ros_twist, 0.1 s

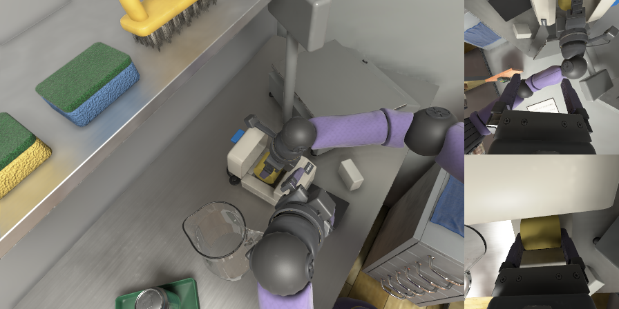R 468 -269 83, 33 -7 -94, -19 -98 0, 57. L 351 -148 257, -4 -80 -60, 80 -38 46, 68. Camera 346 55 678, 32 -45 -84, -90 -42 -12

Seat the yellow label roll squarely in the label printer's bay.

right_twist: {linear: {x: 0.002, y: 0.007, z: -0.059}, angular: {x: 0.00, y: 0.00, z: 0.00}}
right_gripper: {position: 0.051}
left_twist: {linear: {x: 0.000, y: 0.000, z: 0.000}, angular: {x: 0.00, y: 0.00, z: 0.00}}
left_gripper: {position: 0.068}
